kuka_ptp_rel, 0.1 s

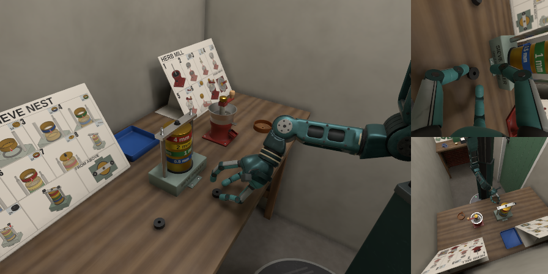R joints -49 -15 100 41 -74 23, 226 318 44, 33 68 -66, 92 -9 38, 47, tips 0 -32 152, 28 16 152, -28 16 152. Torso joints 762. Base. Camera -283 537 577, 79 -26 -55, -28 -96 3

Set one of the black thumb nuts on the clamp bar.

PTP_REL {A1 -0.30, A2 0.84, A3 -1.72, A4 0.15, A5 0.88, A6 -0.38}
GRIP(47.7)
